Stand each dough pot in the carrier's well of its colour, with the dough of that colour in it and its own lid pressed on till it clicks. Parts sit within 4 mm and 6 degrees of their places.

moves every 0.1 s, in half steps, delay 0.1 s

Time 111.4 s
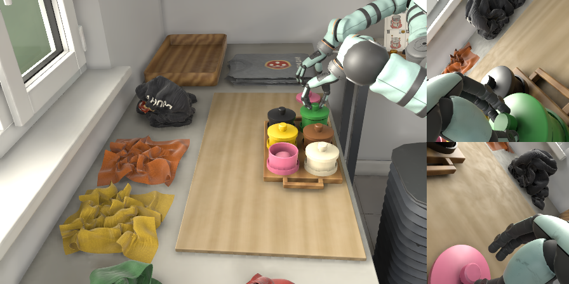C532 R580653584500600500401500490034t513516605i520562605m505562605e672588605 L572644523500600500599500488018t513476604i520446605m505445605e578582449

hold
L502498496
R500496496 L501498494
R499496494 L499496494
hold
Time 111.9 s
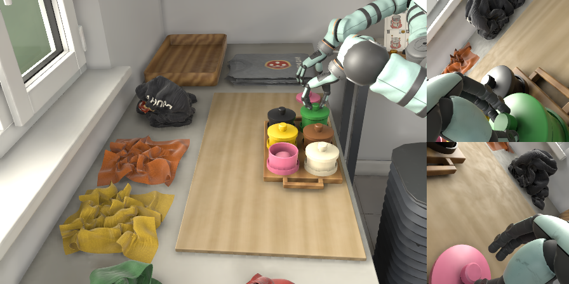C532 R580653584500600500401500490034t513516605i520562605m505562605e672588605 L572644523500600500599500488018t513476604i520446605m505445605e578582449

hold
hold
R502516500 L506506499
R504536500t500503500i500497500m500497500 L506514501
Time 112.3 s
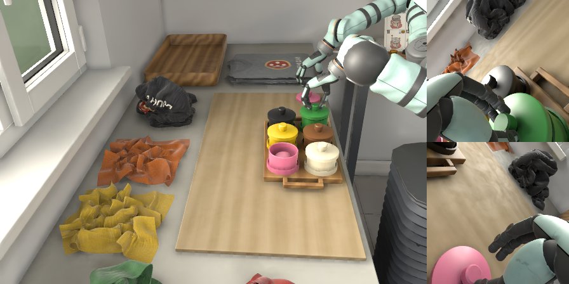C532 R580654584500600500401500490034t513516605i520562605m505562605e671588605 L572644522500600500599500488018t513476604i520446605m505445605e578582448

R502540500t500509500i500492500m500492500 L504516502
R502536498t500513500i500488500m500488500 L502516500
R502522498t500503500i500499500m500499500 L502516498
R502508498t501506498i500498499m500498499 L504518496t500493498i499503499m500502499
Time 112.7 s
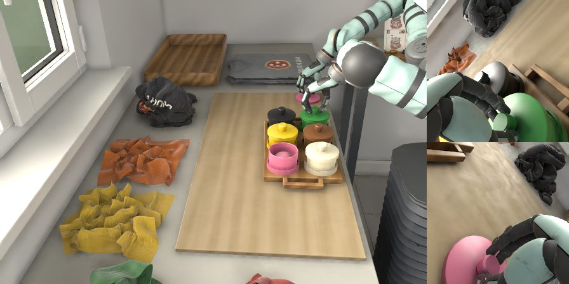C532 R580663584500600500401500490019t513523605i520555606m506555606e668589606 L572648523500600500599500488017t513476604i520446605m505445605e577584450

Rt501509497i499497499m500497498 L502524498t500498500i500501500m500501500
L502526498t500501500i500499500m500499500
Ri499495499m500495498 Lt500502500m500499500
L500524498t500503500i500498500m500498500
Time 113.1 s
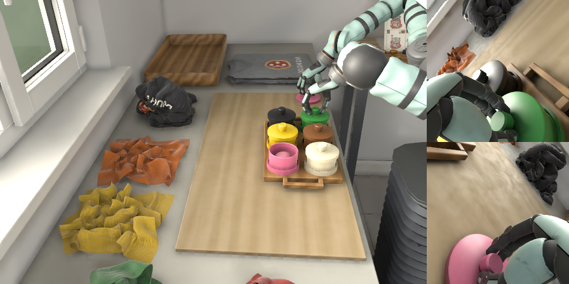C532 R581663584500600500401500490018t513525604i520556605m506556605e667589607 L572649523499600501599501488018t513475604i520445605m505444605e577585450

L500524498t500504501i500497500m500498500
Lt501508501i500492500m500494500
Lt501513502i500488501m500489501
Lt501516502i500487501m500488501
Lt501518502i500486502m501488502
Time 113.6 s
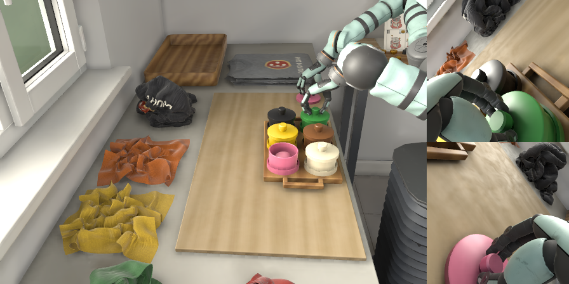C532 R580663584500600500401500490018t513524604i520555605m506555605e667589607 L572649523500600501599500488021t512475603i520443604m505441604e577585450

Lt501520502i500486502m501490502
R500494498 L500520498t501521502i500486502m501491502
R500474496 L502504498t501526500i500481500m501487501
R497450492 L502486496t501525500i500481500m500488501
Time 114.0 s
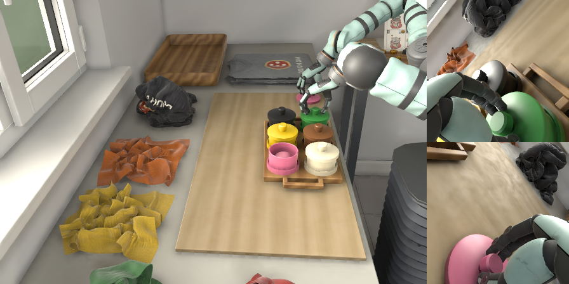C532 R580663583500600500401500490018t513524604i520555605m506555605e667589607 L572649523499600501599501488034t513482604i519437605m505433605e577585450

R491428471 L502466496t501519498i501485498m500490500
R484416448 L503448490t500505499i501496499m500494499
R480424428 L495446458500504500500t499495501i500503501m500501500
R474440414 L486452427500508500500t499492501i500505501m500504500
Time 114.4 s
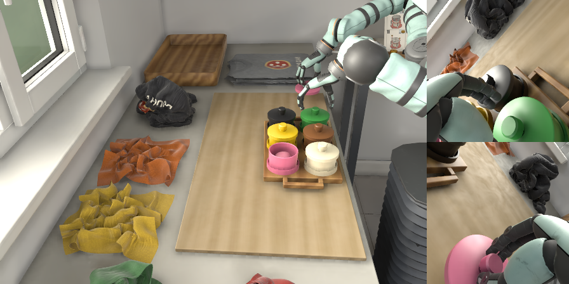C532 R578649578500600500401500490018t513524604i520555605m506555605e668588606 L572643522500600500599500488074t514506603i520419604m506420605e578581448

R467454405 L480466410500510500500t499493501e477496402
R465464403 L475476404500512500500i500503500
R464470401e383520497 L475484402500510500500t500498500
R466474399 L478486400498510500500
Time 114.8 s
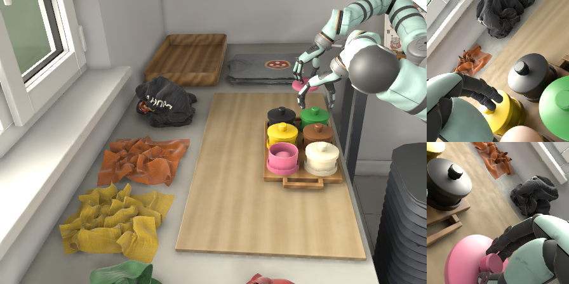C532 R571639558500600500401500490018t513524604i520555605m506555605e651592609 L567635504500600501598501480062t513498604i520424605m506424605e574578427

R468478399 L480488400498510498500
R466482399 L478490400498510498500
R466488397 L476492400498510500500
R466492397 L476494400500510500500
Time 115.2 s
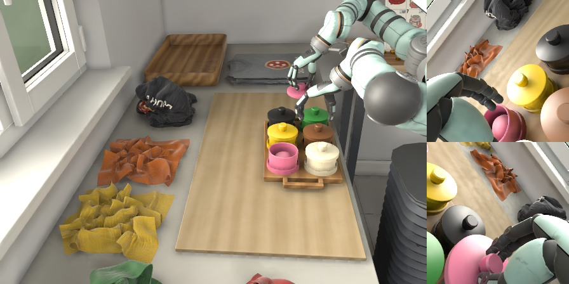C532 R563634536500600500401500490018t513524604i520555605m506555605e624594603 L562633483500600500596500472060t513497604i520424605m506424605e575581402

R466494397 L478494400500512500500
R466496397 L478494400498510500500
R466500399 L479494402498510500500
R466502401 L479496404500510498500
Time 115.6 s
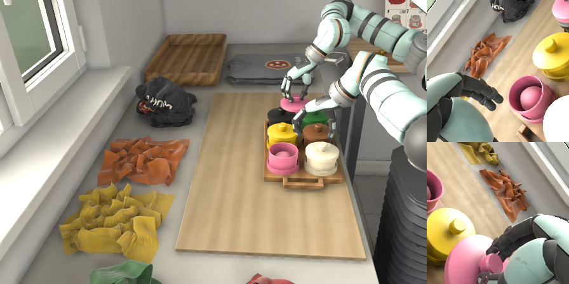C532 R554633513500600500401501490018t513524604i520555605m506555605e601593586 L557632460499600500594501465060t513497604i520424605m506424605e585588377

R466506399 L479496404500510498500
R466512401 L479496410498510500500
R467520405 L484498431498508500500
R470524415 L491498455498506500500
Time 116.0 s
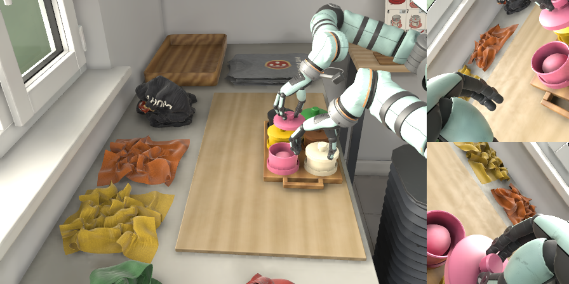C532 R546635490500600501401501490018t513524604i520555605m506555605e587593566 L552631439500600500590500457060t513497604i520424605m506424605e602592360

R479532442 L495496478
R488532469 L500496496
R497520490
hold
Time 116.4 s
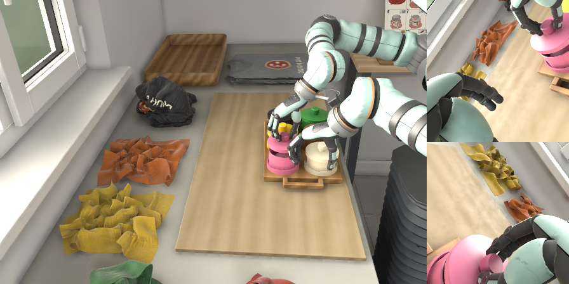C532 R541642476500600501401500490018t513524604i520555605m506555605e582597552 L550631432500600500589500455060t513497604i520424605m506424605e607592357

hold
hold
hold
hold
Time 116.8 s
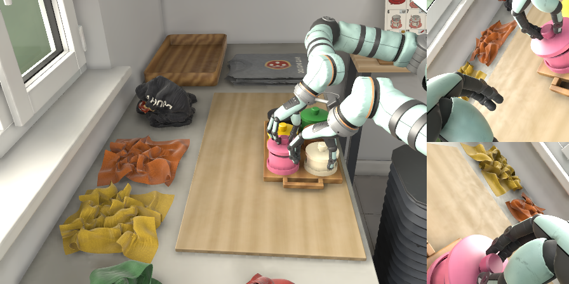C532 R541643476500600500401500490018t513524604i520555605m506555605e582598551 L550631432500600500589500455060t513497604i520424605m506424605e607592357

R502498504 L502498504
R503498506 L503498506
hold
hold
Rt499508498i500496499m499496500 L504496502
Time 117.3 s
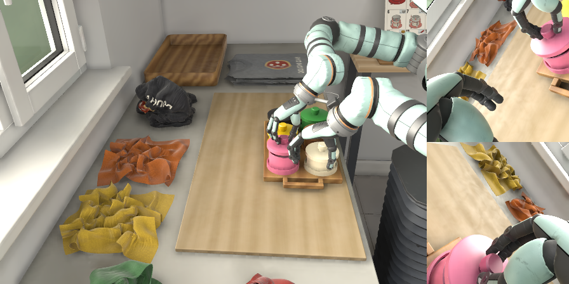C532 R541643476500600500401500490018t513524604i520555605m506555605e582598552 L550632433500600500589500455060t513497604i520424605m506424605e607592357

hold
R502500502 L502496502
R504512502
R504522502
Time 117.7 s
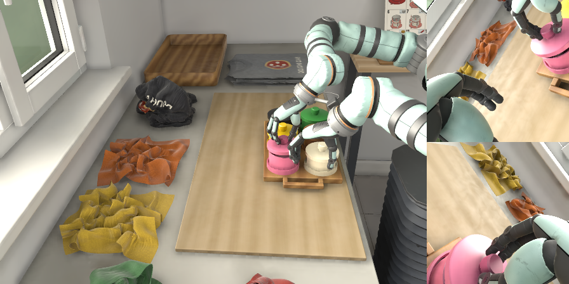C532 R541643476500600500401500490018t512525604i520555605m505555606e582598552 L550631433500600500589500455060t513497604i520424605m506424605e607592357

R504520502
R502516502
R502516502
R502520502t501505499i500498499m500498499
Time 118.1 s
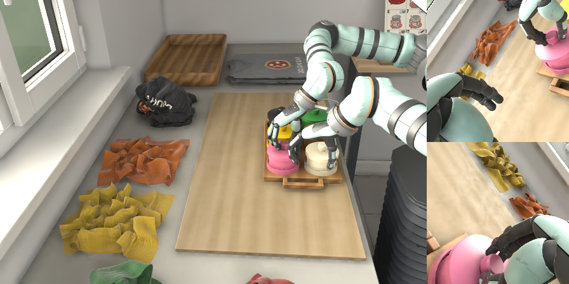C532 R541648476500600500401500490018t512525604i520554605m505555606e581601552 L550631433500600500589500455060t513497604i520424605m506424605e607592357

R502524502t500501500i500499500m500499500
R500526502t500499500i500501500m500501500
R500526502t500497500i500502500m500502500
Rt500497501i500503501m500503501
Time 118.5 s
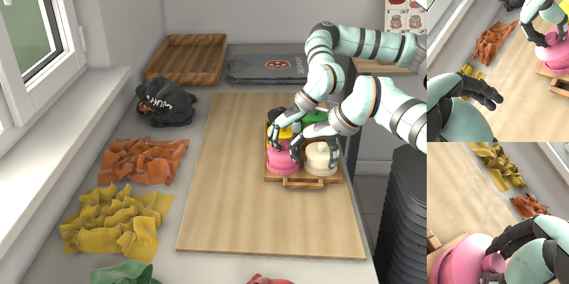C532 R541649476499600500401499490018t511525604i520555605m505556605e581602552 L551631433500600500589500455060t513497604i520424605m506424605e606592357

Rt500495501i500504501m500504501
Rt501489501i500510501m500509501
R500526504t502486502i500513501m501512501
Rt502484502i500515501m501512501
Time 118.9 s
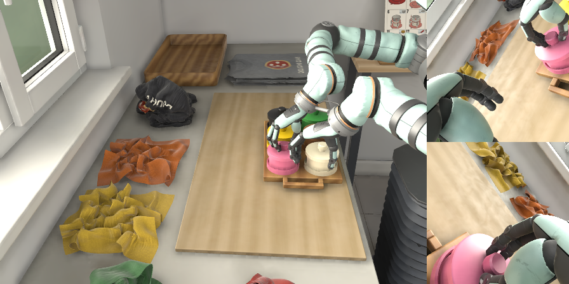C532 R541649476499600500401499490019t511525603i520555604m504557604e581602552 L550631433500600500589500455060t513497604i520424605m506424605e606592357

Rt503482502i500516501m501512501
Rt503480502i500516501m501510502
Rt504478502i500516501
R500518502t504475502i500517501m501509502
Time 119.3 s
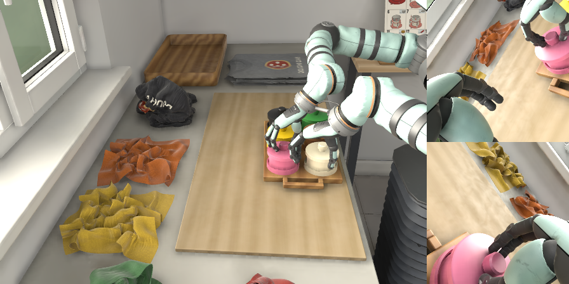C532 R541649476499600500401499489029t512522602i520562604m505565604e581602552 L550631433500600500589500455060t513497604i520424605m506424605e606592357

R502502502t504473501i500518500m501512502
R502484502t503474499i500515499m501512501
R502466502t502481498i500502500
R507448507t499497499m500506499
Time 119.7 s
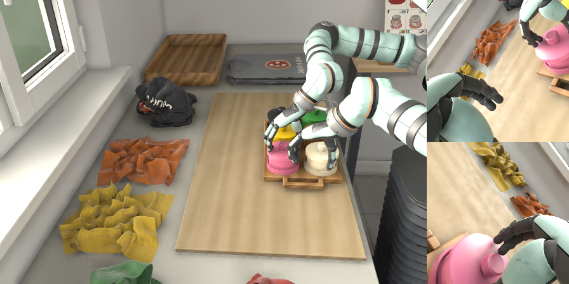C532 R541648476500600500401500490067t515498605i520580605m506574606e581601552 L550632433500600500589500455060t513497604i520424605m506424605e606593357

R509434523t497508501i500495501m499500500
R509428539t497511501i500496500m499498500
R508430547m499497500
R505440546
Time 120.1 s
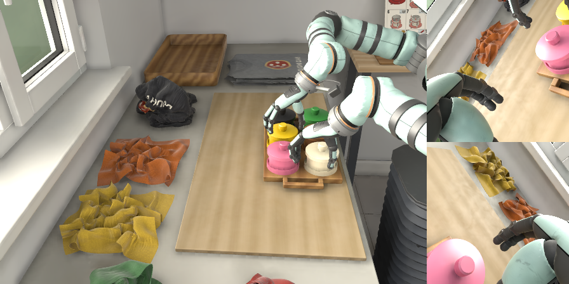C532 R542635481500600500401500490066t514499604i520577605m506578605e584593556 L550631433500600500589500455060t513497604i520424605m506424605e607592357

R504454534
R505470524m500499500
hold
R502496504
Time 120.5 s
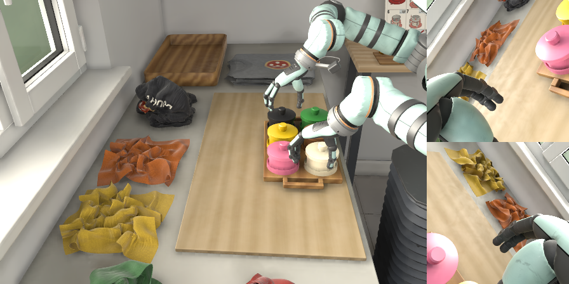C532 R543625488500600500401500490061t513503604i519575605m505576605e588588563 L550631433500600500589500455060t513497604i520424605m506424605e607592357

hold
hold
hold
hold
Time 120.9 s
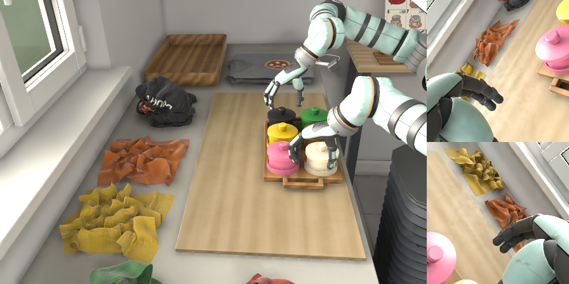C532 R543625489500600500401500490060t513503604i519575605m505576605e588588563 L550631433500600500589500455060t513497604i520424605m506424605e607592357

hold
hold
hold
hold
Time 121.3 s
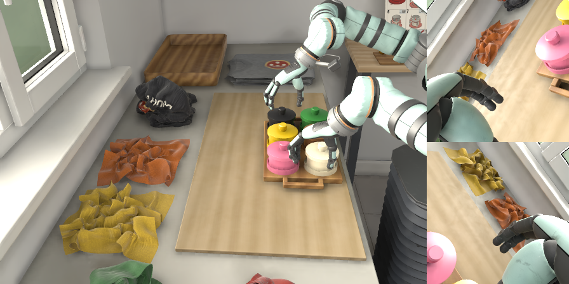C532 R543625489500600500401500490060t513503604i519575605m505576605e588588563 L550631433500600500589500455060t513497604i520424605m506424605e607592357

done
